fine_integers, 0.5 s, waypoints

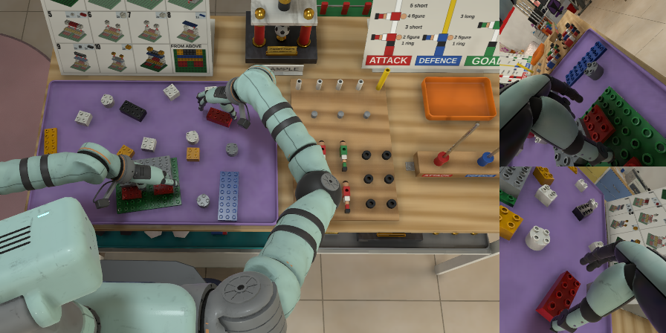R 574 -152 855, 0 1 -100, 35 94 1, 76, tips 13 -5 104, 20 84 105, 5 84 105. L 374 -15 843, 5 -9 -99, -10 99 -10, 48, tips 14 2 105, 13 -81 105, 5 -36 61. Base. Camera 19 -237 1949, 35 0 -94, 1 -100 0
57430,-15157,85545,5514,30907,95,7600,1294,-457,10433,1995,8410,10544,524,8398,10520,37395,-1527,84340,-1612,30913,-1495,4826,1362,223,10460,1317,-8098,10494,508,-3629,6132,0,0,0

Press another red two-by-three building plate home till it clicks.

57430,-15156,85549,5514,30907,90,7578,1287,-479,10427,1990,8404,10546,544,8423,10505,37128,421,84958,-2102,31217,770,4922,1367,253,10438,1311,-8106,10496,509,-3663,6190,13,-13,-2
